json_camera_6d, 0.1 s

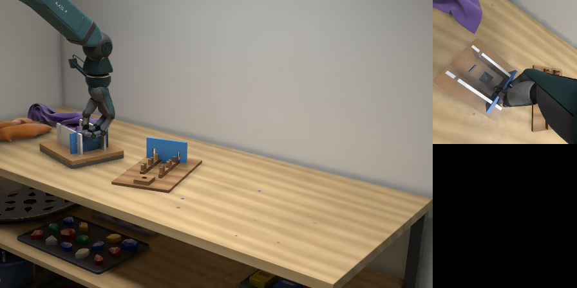R -344 -25 1780, -52 85 -9, 64 45 62, 0, tips 41 59 114, 20 43 119, 5 45 116. Base. Camera 602, 3 -95 -30
{"arm": {"position": [-0.344, -0.025, 1.780], "rotation": [-0.571, -0.265, 0.777, 0.637, 0.454, 0.623], "gripper": 0.000, "thumb": [0.041, 0.059, 0.114], "index": [0.020, 0.043, 0.119], "middle": [0.005, 0.045, 0.116]}, "base": [0.000, 0.000, 0.000]}

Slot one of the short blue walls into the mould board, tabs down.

{"arm": {"position": [-0.344, -0.024, 1.780], "rotation": [-0.571, -0.265, 0.777, 0.637, 0.454, 0.623], "gripper": 0.000, "thumb": [0.035, 0.060, 0.115], "index": [0.020, 0.041, 0.118], "middle": [0.005, 0.044, 0.116]}, "base": [0.000, 0.000, 0.000]}
